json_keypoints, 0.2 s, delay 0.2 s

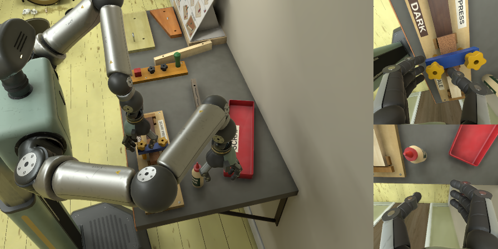R 562 -270 161, -1 1 -100, 100 -1 -1, 60, tips 0 -39 145, 23 38 147, 0 38 147, -23 38 147. L 351 -18 105, 0 0 -100, 90 -44 0, 48, tips 0 34 145, 23 -31 146, 0 -32 147, -23 -31 147. Base. Camera 311 -831 1132, 17 63 -76, 95 -31 -5
{"right": {"points": [562.1, -271.7, 281.0, 521.7, -269.8, 161.2, 601.3, -270.5, 160.8], "thumb": [0.0, -39.4, 144.9], "index": [23.0, 37.5, 146.8], "middle": [0.0, 37.9, 146.5], "ring": [-23.0, 38.0, 146.6]}, "left": {"points": [350.8, -17.9, 225.5, 381.4, -32.5, 105.5, 320.6, -3.0, 105.5], "thumb": [0.0, 33.6, 145.1], "index": [23.0, -30.9, 146.5], "middle": [0.0, -31.7, 146.8], "ring": [-23.0, -31.4, 146.9]}, "base": [0.0, 0.0, 0.000]}

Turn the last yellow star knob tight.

{"right": {"points": [562.1, -271.9, 280.7, 521.2, -270.0, 160.9, 601.6, -270.7, 160.5], "thumb": [0.0, -40.3, 144.9], "middle": [0.0, 38.4, 146.5], "ring": [-23.0, 38.4, 146.6]}, "left": {"points": [351.9, -17.6, 225.0, 381.6, -1.4, 105.0, 321.9, -32.8, 104.9], "thumb": [0.0, 34.3, 144.6], "index": [23.0, -31.2, 146.5], "middle": [0.0, -32.1, 147.0], "ring": [-23.0, -31.8, 146.9]}, "base": [-0.1, 0.0, 0.000]}
